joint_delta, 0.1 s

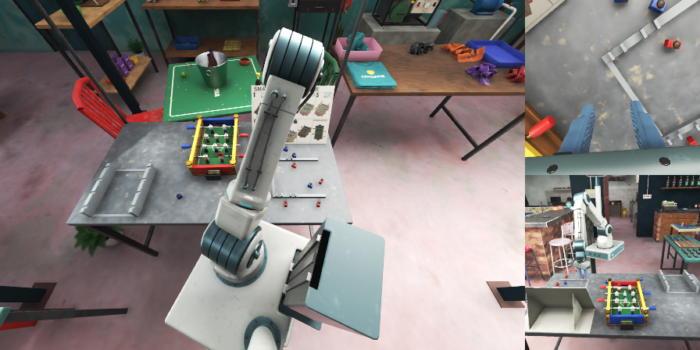R joints 97 40 22 107 -23 37 36, 146 -487 147, 0 0 -100, -99 11 0, 39. Torso joints 592. Base. Head -67 56. Camera -49 85 811, 22 -52 -83, -92 -39 0

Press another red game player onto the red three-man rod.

R547546474466490482511500 B500500500 E500500
